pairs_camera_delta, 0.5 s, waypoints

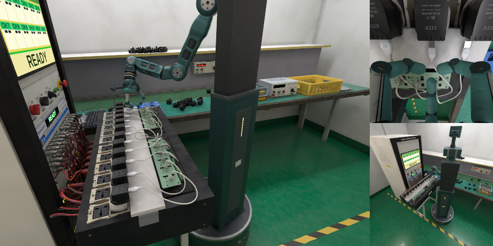R -290 -91 1119, 7 91 40, 22 -40 89, 22, tips 0 -20 137, 17 10 137, -17 10 137. Base. Camera 540, -2 -91 -41

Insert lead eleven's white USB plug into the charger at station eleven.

position x=-10 y=+33 z=+12 rotation rx=-0.7 ry=+0.6 rz=-2.3 grip=-1 thumb thumb_x=+0 thumb_y=+0 thumb_z=+0 index index_x=+0 index_y=+0 index_z=+0 middle middle_x=+0 middle_y=+0 middle_z=+0 | base forward=+0 left=+0 turn_left=+0.0
